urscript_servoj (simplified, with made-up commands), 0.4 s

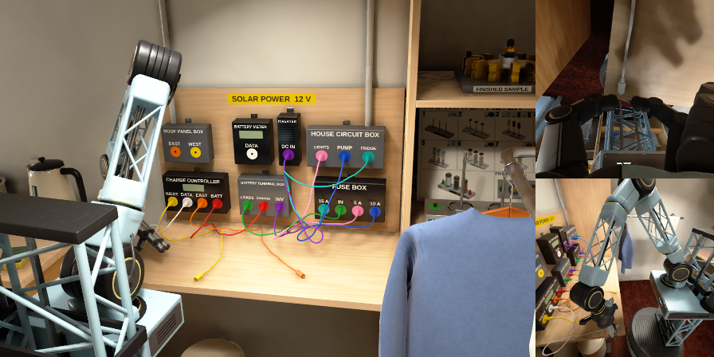R joints 5 34 45 121 -25 56 130, 449 243 54, -28 -16 -95, 30 -95 7, 18, tips 0 -22 158, 30 122 159, 0 20 160, -30 125 157. Torso joints 461. Base. Camera -755 -720 836, 87 34 -35, 35 -94 -5
servoj([0.0898, 0.5996, 0.7875, 2.1046, -0.4372, 0.9844, 2.2661])
rq_move(225)
set_thumb([0.000, -0.022, 0.158])
set_index([0.030, 0.122, 0.159])
set_middle([0.000, 0.020, 0.160])
set_ring([-0.030, 0.125, 0.157])
set_torso([0.461])
set_base([0.000, 0.000, 0.0000])

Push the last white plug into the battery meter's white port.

servoj([0.0771, 0.5870, 0.7657, 2.1374, -0.4797, 0.8918, 2.2950])
set_index([0.030, 0.125, 0.156])
set_ring([-0.030, 0.124, 0.157])
set_base([0.000, 0.000, 0.0001])
